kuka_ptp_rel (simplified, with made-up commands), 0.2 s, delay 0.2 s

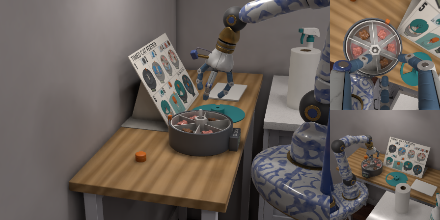R joints -6 -15 11 126 5 51 82, 380 118 170, 28 11 -95, 39 -92 1, 64, tips 0 -40 147, 35 20 147, -34 20 147. Torso joints 512. Base. Camera -459 1245 641, 63 -69 -36, -74 -67 -2

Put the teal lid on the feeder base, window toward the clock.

PTP_REL {A1 2.80, A2 2.59, A3 -2.70, A4 -1.70, A5 -2.11, A6 -0.96, A7 -1.30}
GRIP(63.7)
